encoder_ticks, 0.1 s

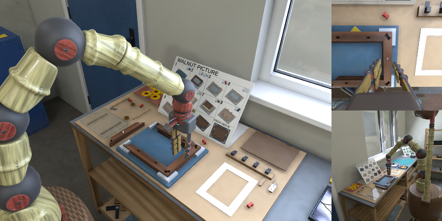R joints 18 10 28 93 -1 49 -19, 557 -177 865, 0 -1 -100, 2 -100 1, 37. Torso joints 80. Camera -37 -628 1597, 61 54 -58, 66 -75 -2
2257,2165,2362,3102,2042,2607,1831,37,80

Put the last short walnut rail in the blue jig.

2227,2144,2359,3117,2042,2617,1690,46,80
